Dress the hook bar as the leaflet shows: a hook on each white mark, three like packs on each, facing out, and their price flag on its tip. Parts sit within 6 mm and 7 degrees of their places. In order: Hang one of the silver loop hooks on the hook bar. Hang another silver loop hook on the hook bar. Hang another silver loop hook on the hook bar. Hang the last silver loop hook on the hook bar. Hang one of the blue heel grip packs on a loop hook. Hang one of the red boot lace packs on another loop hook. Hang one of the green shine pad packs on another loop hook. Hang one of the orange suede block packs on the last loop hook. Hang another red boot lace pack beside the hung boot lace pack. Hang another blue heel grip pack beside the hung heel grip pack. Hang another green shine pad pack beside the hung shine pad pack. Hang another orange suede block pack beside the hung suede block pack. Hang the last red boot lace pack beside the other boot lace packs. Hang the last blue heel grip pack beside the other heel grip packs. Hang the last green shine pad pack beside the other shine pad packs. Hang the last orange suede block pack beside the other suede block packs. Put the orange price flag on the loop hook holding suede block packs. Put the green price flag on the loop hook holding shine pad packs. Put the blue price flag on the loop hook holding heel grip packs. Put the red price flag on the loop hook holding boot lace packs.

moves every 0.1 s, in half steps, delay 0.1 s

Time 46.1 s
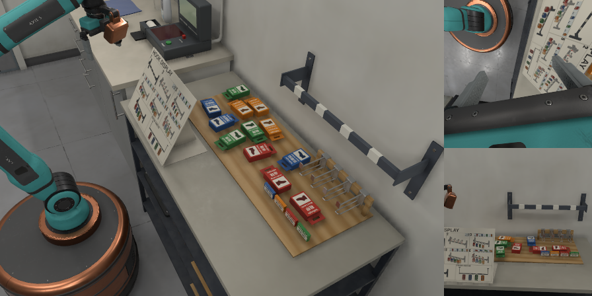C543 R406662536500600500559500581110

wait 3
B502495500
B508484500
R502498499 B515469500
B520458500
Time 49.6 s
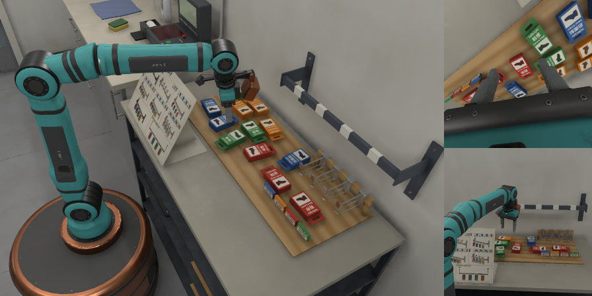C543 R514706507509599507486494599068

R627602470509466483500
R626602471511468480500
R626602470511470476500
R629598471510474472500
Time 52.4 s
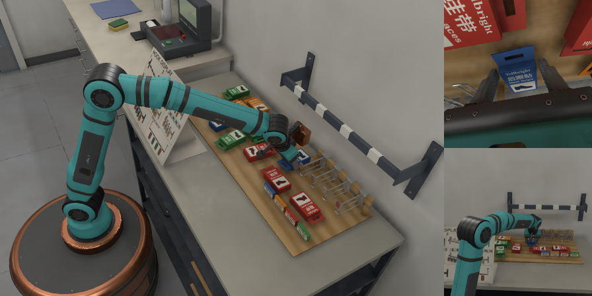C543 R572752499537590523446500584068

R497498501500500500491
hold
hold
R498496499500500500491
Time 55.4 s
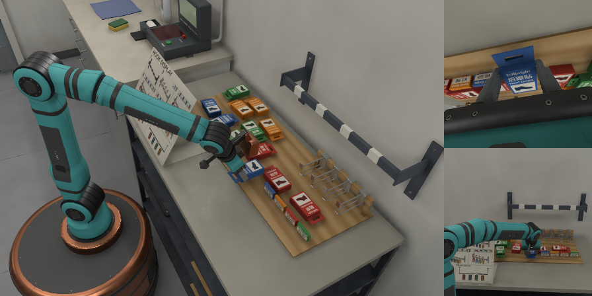C543 R524745475539590520451502587056

R497508501502500501500
R497498501
hold
hold
R499512502
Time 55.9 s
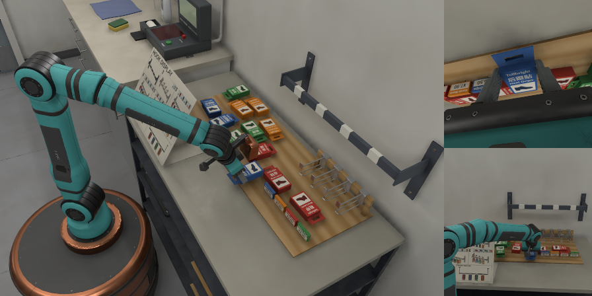C543 R524747475539590521451501587056

R499526502
R499532502
R499526502501502498500
R497516501
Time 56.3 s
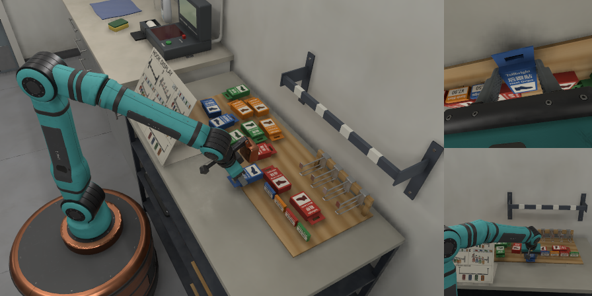C543 R524751475539590521451500587056

R497508501
R498502499
hold
hold
R498500499500500500513
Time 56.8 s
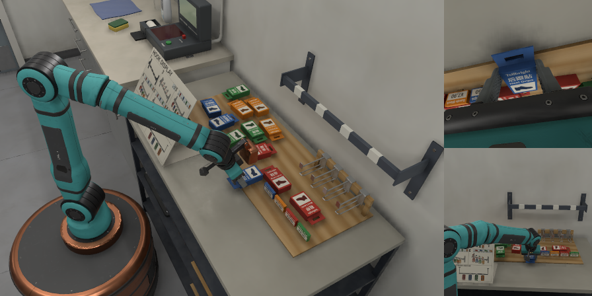C543 R524753476539590521452500588056

hold
hold
R497496501
R496490500
R490480497
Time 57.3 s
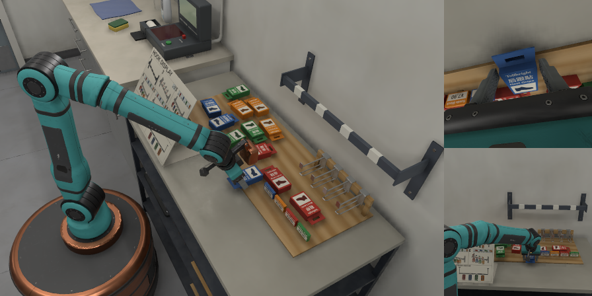C543 R524753475539590521452500588069

R483464493
R474446488
R497432489503498495500
R541426495505494487500
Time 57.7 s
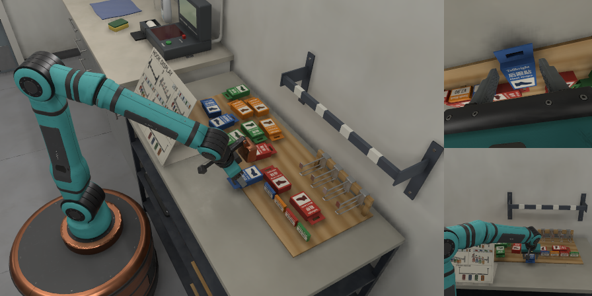C543 R522748474539590521452500588069

R594430504510492478491
R637438510509492471500
R656442514510494467491
R666442515509496466500
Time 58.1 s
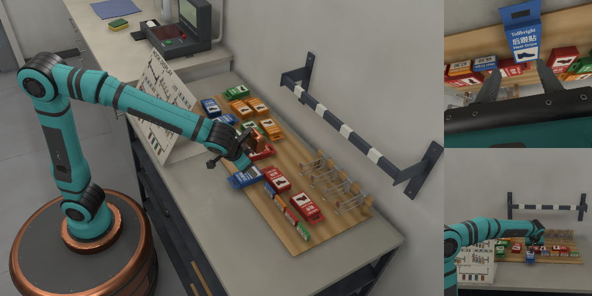C543 R534736474547584526449502586060

R667442514508498463491
R666444512509500463500
R652466516512504470491
R627502519519506481500
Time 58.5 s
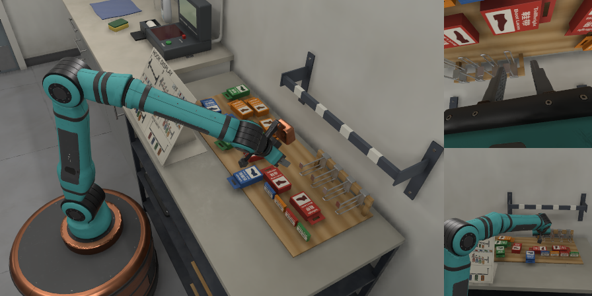C543 R564727477563571531448508585041

R591530519521506492500
R556538514520506498500
R527528509513504501500
hold
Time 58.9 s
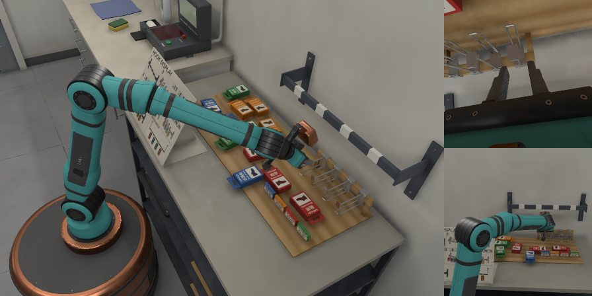C543 R582730480568563536451503587032

hold
hold
R510510507
R522522514
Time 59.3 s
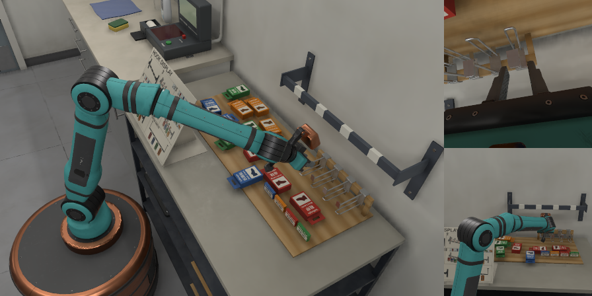C543 R584732480568562538452500588032

R529530518499500502500
R527526517
R517514511
R508504507
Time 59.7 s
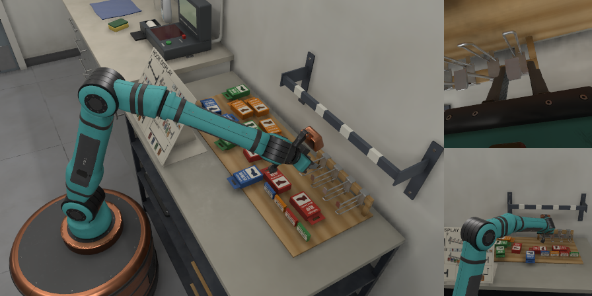C543 R588737483568563537452500588032

hold
hold
R497498501500500500467
hold
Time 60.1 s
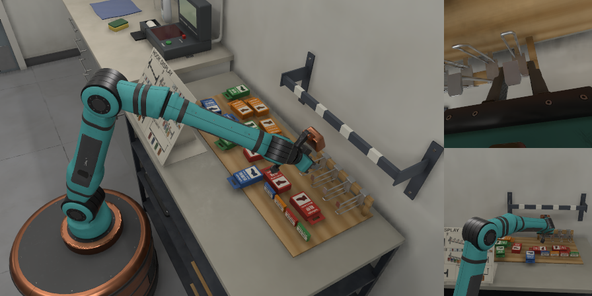C543 R590738484568563537452500588032

hold
hold
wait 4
R497486501
R497474501
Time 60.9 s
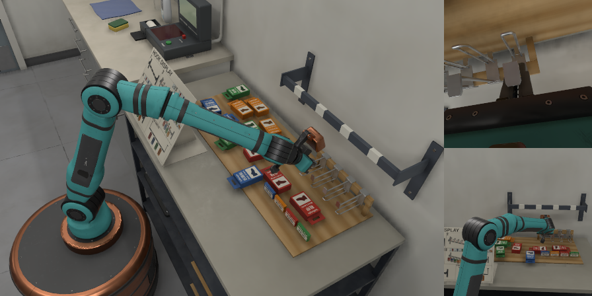C543 R590738484568563537452500588004

R497458501
R498450499
R498454499
R495462497
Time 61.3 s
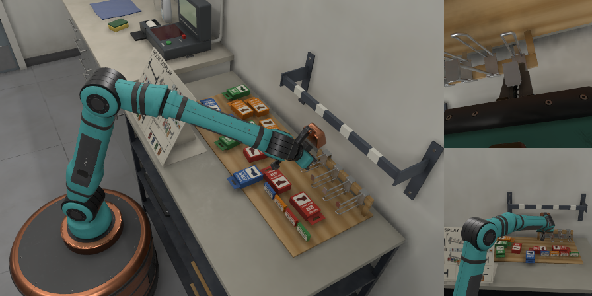C543 R590733484568564537452500588004

R483474493
R469480486501500498500
R446480473
R427474467
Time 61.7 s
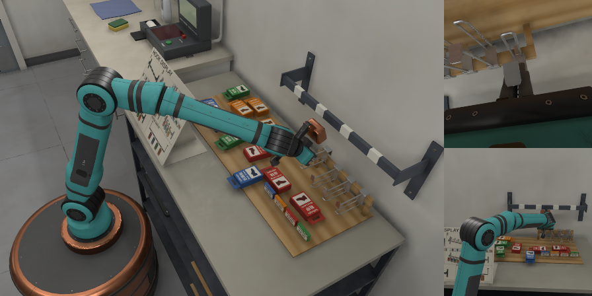C543 R588728482568563537452500588004

R416448484501496503500
R412418511502492505500
R417390543502488508500
R422376561502488508500
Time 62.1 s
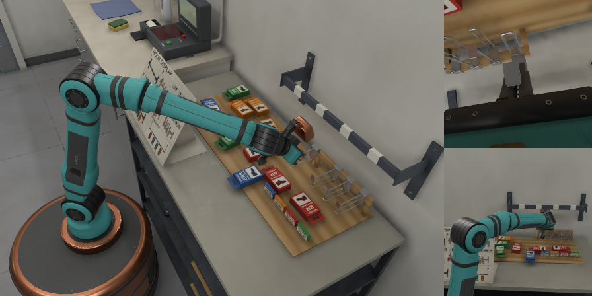C543 R575721479567564539451499587004

R426366570500492507500
R429364574500498504500
R437366578497504501500
R447372585498506496500
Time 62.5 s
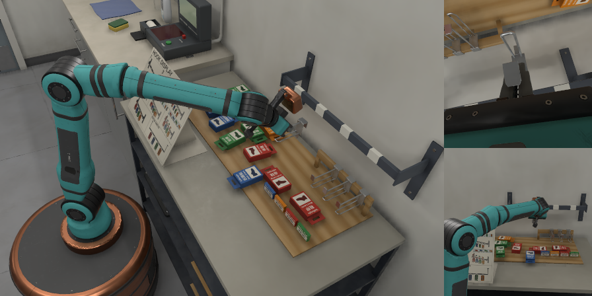C543 R562699491562566542447496584004

R469394589497508493500
R487420588500508493500
R502452571500506493500
R506472550
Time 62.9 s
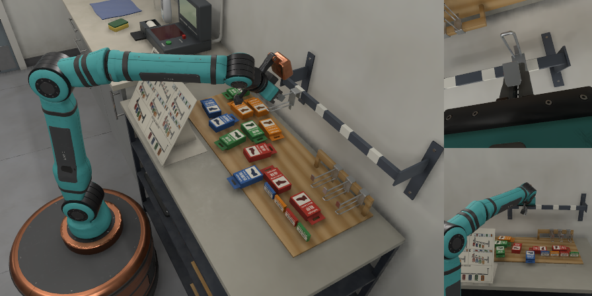C543 R555680506565566538451499587004

R503484527
hold
R498496504501500498500
hold
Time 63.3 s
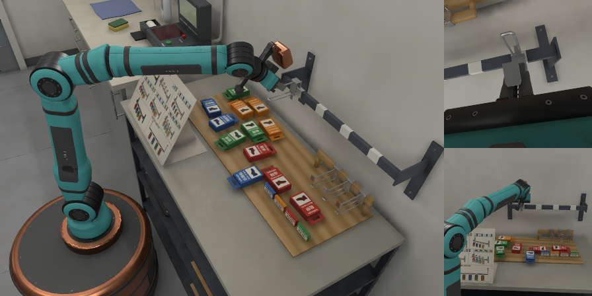C543 R557677512567565537452500587004

hold
R507496504502502501500
R518498510
R525500513
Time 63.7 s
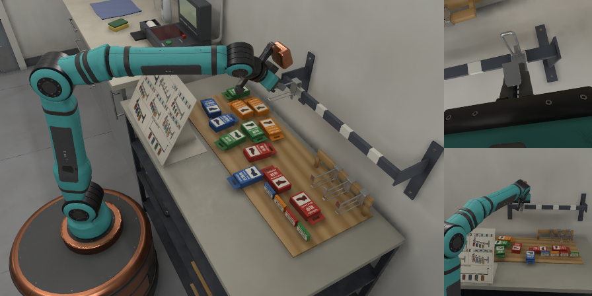C543 R557677512567564537452500588004

R525502513
R513502509501500498500
R506506506
R499518502
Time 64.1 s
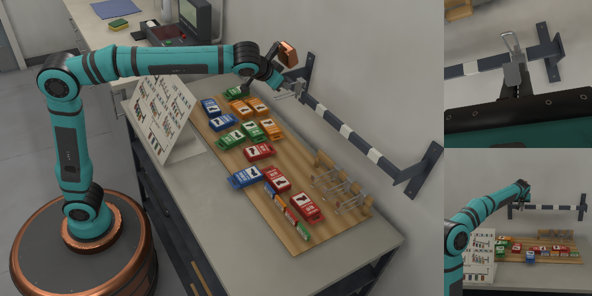C543 R562678515567564537452499588004

R499528502
R499534502
R497532501
R497524501
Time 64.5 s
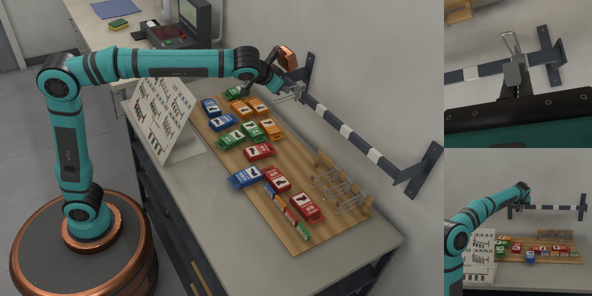C543 R562682515567564537452499588004

R497514501
R497506501
hold
hold
